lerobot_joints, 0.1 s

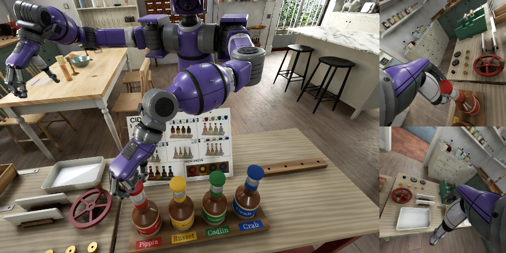R joints 106 73 -62 97 -104 81 -155, 517 -396 409, 0 0 -100, 100 -6 0, 96, tips 15 -12 123, 21 106 124, 4 106 125, -13 107 122. L joints 107 18 -93 61 73 -49 22, 684 36 260, 8 2 -100, -90 44 -6, 38, tips 15 -20 124, 24 -72 125, 6 -73 125, -10 -43 56. Torso joints 486. Base. Camera 871 262 643, -74 -26 -62, -30 95 -4
{"right_j1.pos": 105.7, "right_j2.pos": 72.9, "right_j3.pos": -62.5, "right_j4.pos": 96.6, "right_j5.pos": -104.2, "right_j6.pos": 81.2, "right_j7.pos": -155.2, "right_grip.pos": 100, "right_thumb_x.pos": 15.0, "right_thumb_y.pos": -12.0, "right_thumb_z.pos": 123.1, "right_index_x.pos": 21.1, "right_index_y.pos": 105.7, "right_index_z.pos": 124.2, "right_middle_x.pos": 4.0, "right_middle_y.pos": 106.3, "right_middle_z.pos": 125.3, "right_ring_x.pos": -12.5, "right_ring_y.pos": 106.7, "right_ring_z.pos": 121.6, "left_j1.pos": 107.2, "left_j2.pos": 18.4, "left_j3.pos": -93.0, "left_j4.pos": 60.6, "left_j5.pos": 73.4, "left_j6.pos": -48.8, "left_j7.pos": 22.3, "left_grip.pos": 39, "left_thumb_x.pos": 15.4, "left_thumb_y.pos": -20.0, "left_thumb_z.pos": 124.2, "left_index_x.pos": 24.4, "left_index_y.pos": -72.3, "left_index_z.pos": 125.4, "left_middle_x.pos": 6.4, "left_middle_y.pos": -72.8, "left_middle_z.pos": 125.2, "left_ring_x.pos": -9.9, "left_ring_y.pos": -42.8, "left_ring_z.pos": 55.7, "t1.pos": 486.1, "forward.pos": 0.0, "left.pos": 0.0, "turn_left.pos": 0.0}

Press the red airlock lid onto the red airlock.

{"right_j1.pos": 105.6, "right_j2.pos": 72.9, "right_j3.pos": -62.5, "right_j4.pos": 96.5, "right_j5.pos": -104.2, "right_j6.pos": 81.1, "right_j7.pos": -155.4, "right_grip.pos": 100, "right_thumb_x.pos": 14.9, "right_thumb_y.pos": -12.0, "right_thumb_z.pos": 123.1, "right_index_x.pos": 21.1, "right_index_y.pos": 105.6, "right_index_z.pos": 124.3, "right_middle_x.pos": 3.9, "right_middle_y.pos": 106.3, "right_middle_z.pos": 125.3, "right_ring_x.pos": -12.6, "right_ring_y.pos": 106.7, "right_ring_z.pos": 121.6, "left_j1.pos": 107.0, "left_j2.pos": 20.4, "left_j3.pos": -95.1, "left_j4.pos": 66.3, "left_j5.pos": 65.8, "left_j6.pos": -46.0, "left_j7.pos": 29.6, "left_grip.pos": 24, "left_thumb_x.pos": 17.2, "left_thumb_y.pos": -40.8, "left_thumb_z.pos": 119.3, "left_index_x.pos": 22.7, "left_index_y.pos": -60.9, "left_index_z.pos": 122.6, "left_middle_x.pos": 6.1, "left_middle_y.pos": -61.3, "left_middle_z.pos": 121.4, "left_ring_x.pos": -9.9, "left_ring_y.pos": -42.4, "left_ring_z.pos": 56.1, "t1.pos": 486.1, "forward.pos": 0.0, "left.pos": 0.0, "turn_left.pos": 0.0}
